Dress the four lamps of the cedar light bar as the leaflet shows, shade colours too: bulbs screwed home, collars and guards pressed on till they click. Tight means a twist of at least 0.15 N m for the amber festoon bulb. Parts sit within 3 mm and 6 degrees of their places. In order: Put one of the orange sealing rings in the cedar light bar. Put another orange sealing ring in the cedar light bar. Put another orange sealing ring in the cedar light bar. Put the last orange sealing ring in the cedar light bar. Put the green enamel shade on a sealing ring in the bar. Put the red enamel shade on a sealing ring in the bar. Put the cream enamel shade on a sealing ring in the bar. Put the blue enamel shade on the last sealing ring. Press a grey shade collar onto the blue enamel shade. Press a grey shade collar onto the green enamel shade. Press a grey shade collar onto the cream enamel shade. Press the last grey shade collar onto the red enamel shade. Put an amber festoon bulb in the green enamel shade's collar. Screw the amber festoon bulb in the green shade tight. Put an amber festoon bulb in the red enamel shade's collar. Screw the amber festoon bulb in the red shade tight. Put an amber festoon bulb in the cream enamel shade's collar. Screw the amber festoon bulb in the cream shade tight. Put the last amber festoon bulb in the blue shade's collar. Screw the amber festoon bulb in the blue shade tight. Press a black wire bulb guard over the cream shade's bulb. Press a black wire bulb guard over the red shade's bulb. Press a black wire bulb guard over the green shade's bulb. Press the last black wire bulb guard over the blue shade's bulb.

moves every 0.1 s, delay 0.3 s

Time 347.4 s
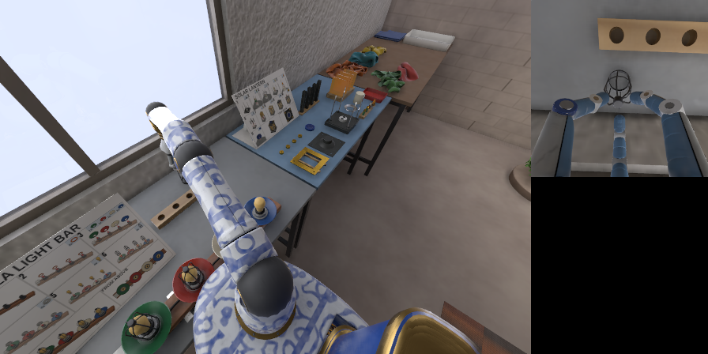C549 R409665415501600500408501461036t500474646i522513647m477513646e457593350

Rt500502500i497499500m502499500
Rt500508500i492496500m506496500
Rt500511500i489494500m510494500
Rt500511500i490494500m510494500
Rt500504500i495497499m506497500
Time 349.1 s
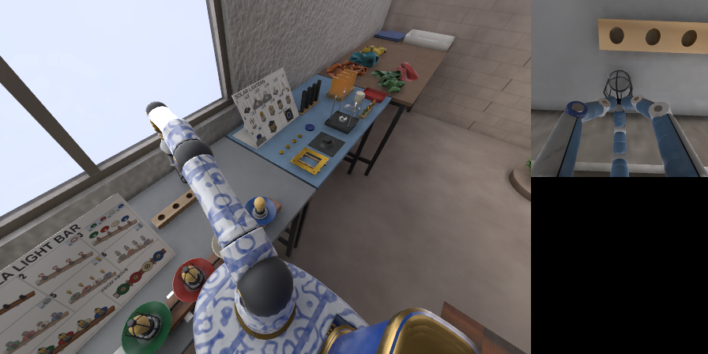C549 R410661415500600500408501461010t500487646i510506646m488508646e458588349

R548473471t500512493i485492491m515490490
R551476469
R552477468m516490490
R552478468
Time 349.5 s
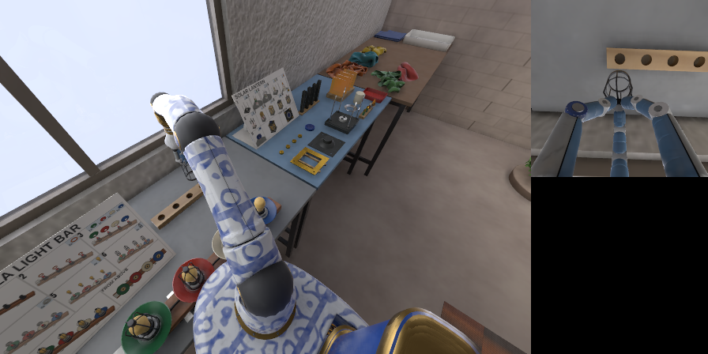C549 R425649406500600501408500461010t500487646i510505646m487507646e470562342

R552478468
R552478469
R553477469
R553477469
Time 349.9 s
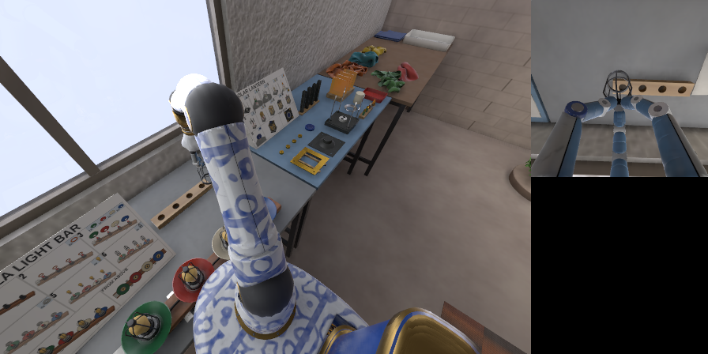C549 R447640392500600501408500461010t500487646i510505646m488507646e485543327

R553478468
R552478468499499500500
R551479469
R549480471
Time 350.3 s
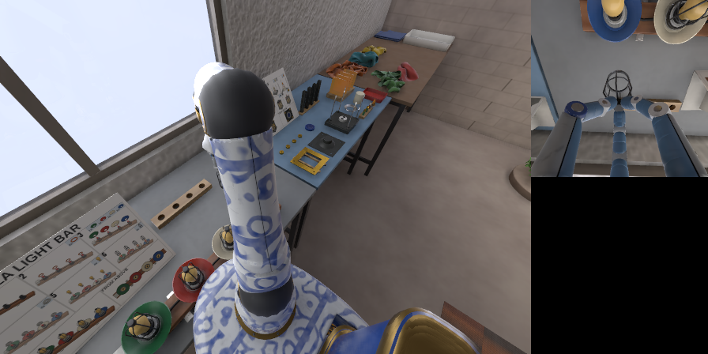C549 R470630379499600501408500461010t500487645i510505646m488507646e496533309

R543485475
R535491479
R524500486
R514507492
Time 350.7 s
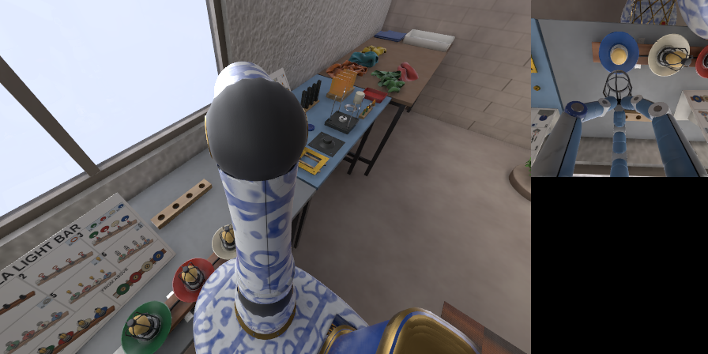C549 R490622366498600501408499461010t500487645i510505646m488507646e501528291

R507508497499500499500t500510495i487493493m513490492
R503504499t500508497i490495495m510492494
R501501500t500508496
hold
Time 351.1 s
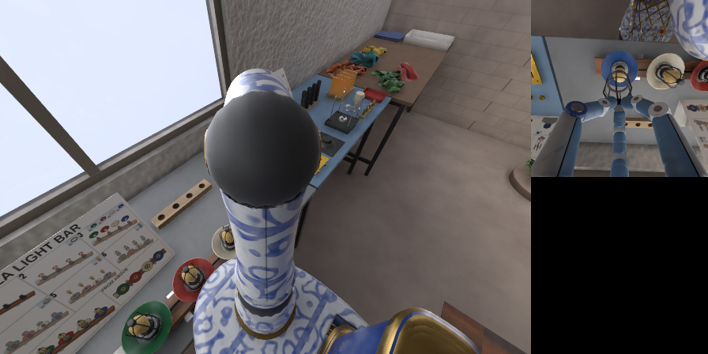C549 R497624362499600500408499460010t500487646i510505646m488507646e502528287

hold
R500500500
hold
hold
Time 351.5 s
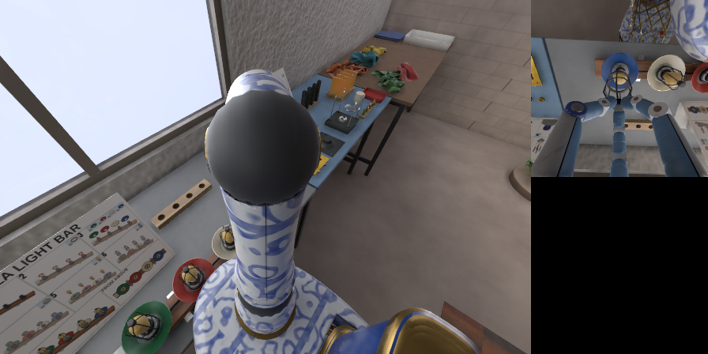C549 R497624362499600500408499461010t500487646i510505646m487507646e502528288

R499504497
R498509495
R498515496
R499521499
R500526501
R500530500t500510495i489493493m512492493
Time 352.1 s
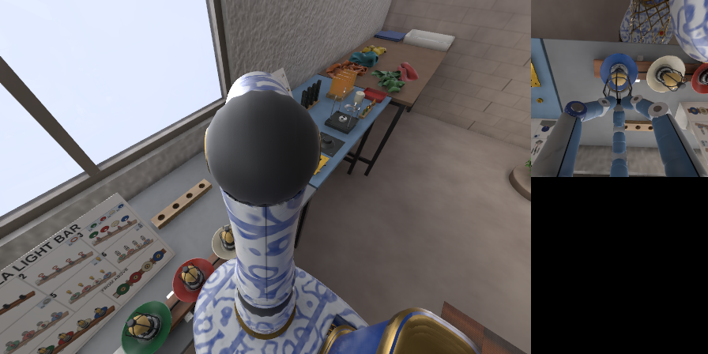C549 R497627360499600500408499461010t500487646i510505646m487507646e502528288

R500530500t500512494i487492492m514491491
R500527500t500513493i485492491m516490490
R500523500
R500518500
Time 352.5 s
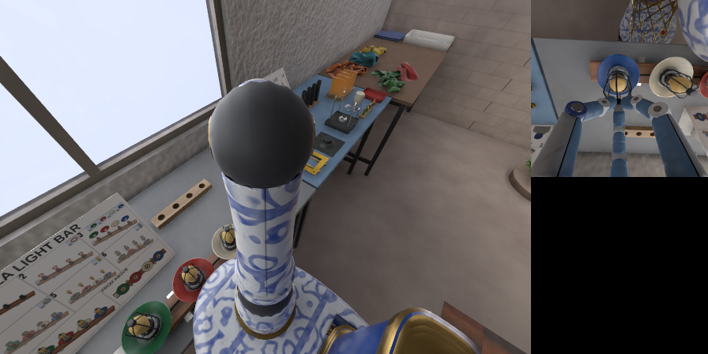C549 R497639360499600499408499461010t500487646i510505646m487507646e502529295

R500509500
Rt500511495i488493493m513491492
R500500499t500509496i491495495m510492494
hold
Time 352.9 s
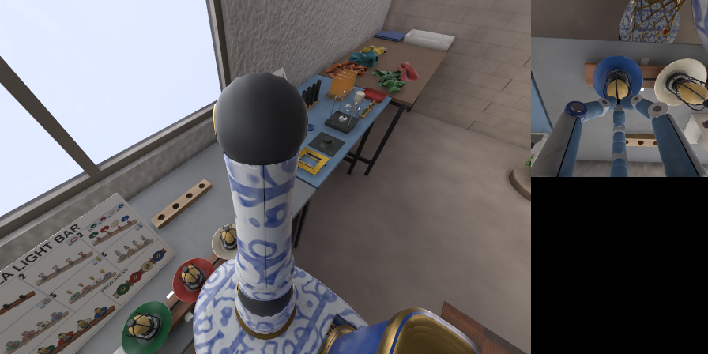C549 R497648360499600500408499461010t500487646i510505646m487507646e501530301

Rt500511494i488493493m513491492
R500502500t500514493i485491491m516490490
R501506500t500514492i484491490m517489489
R501509501
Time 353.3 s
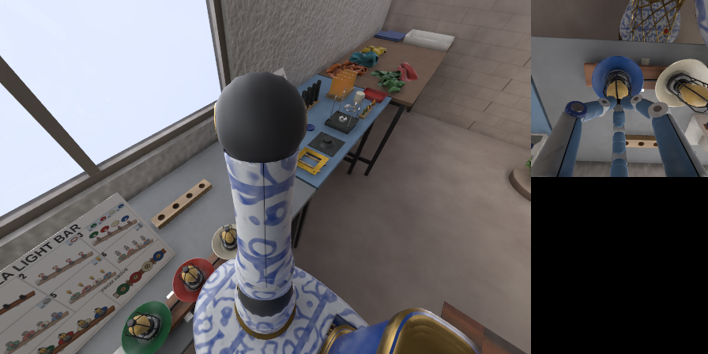C549 R497648360499600500408499461010t500486646i510505646m487506646e501530301

R500510500
R500510499t500515492i483491489m518489488
Rt500517491i480489486m521489486
R501505499t500519489i478488484m524488484
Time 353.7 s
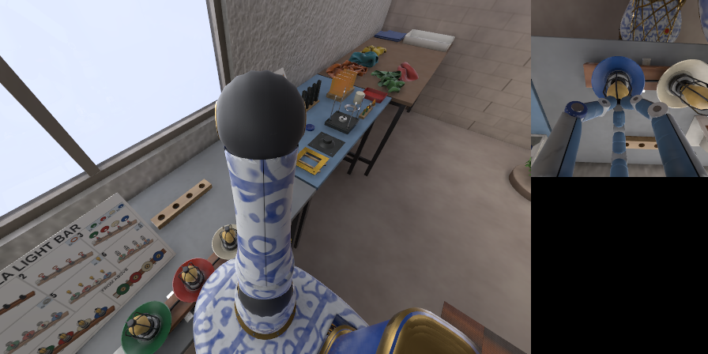C549 R497650361499600500408499461010t500486646i509505645m487506645e501530303

R501502499t500520489i477487483m525487483
R500499499
R500498498
R500497498
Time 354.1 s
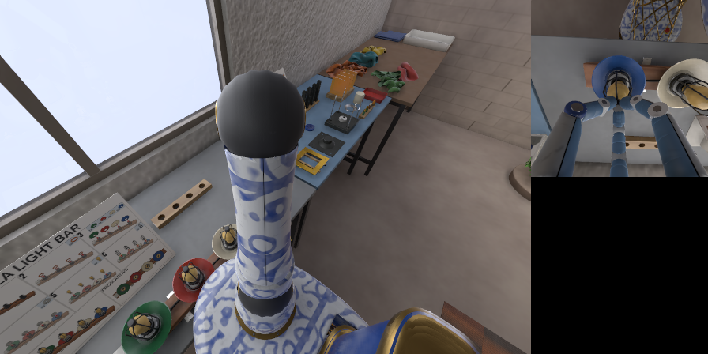C549 R497650361499600500408499461009t500487645i509505645m487506645e501530302

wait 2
R500498499t500510495i488493493m513493493
Rt500499500i499500500m501500500
R500499499i501500500m499500500
R500499499t500499500i501501500m499501500
R500498499t500499499i502501499m499501499
R500497499t500498499i502501499m499501499
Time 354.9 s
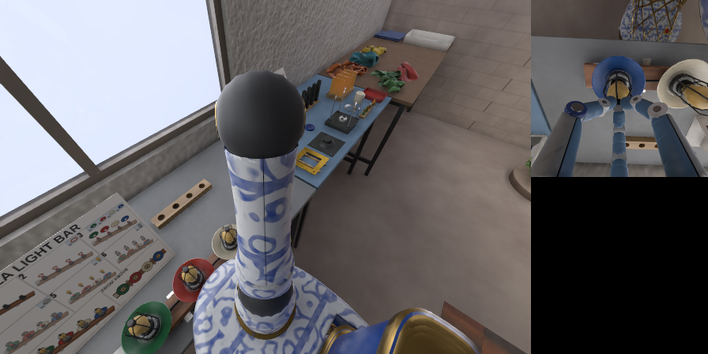C549 R497650360499600500408499461012t500485646i510505646m486507646e501530302

R500494499t500491500i510506501m493505500
R500490500t500485500i515509501m487508500
R500482501t500481501i519511502m484510501
R500474500t500481501i519511501m483510501
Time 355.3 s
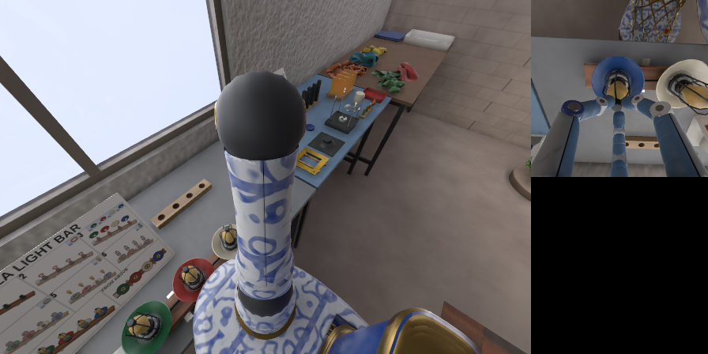C549 R497649360499600500408499461018t500482645i512507645m483509646e501530301

R500464500t500482501i518511501m483510501
R500458500500500499500i513508500m489507500
R500460500t500493500
R500465500
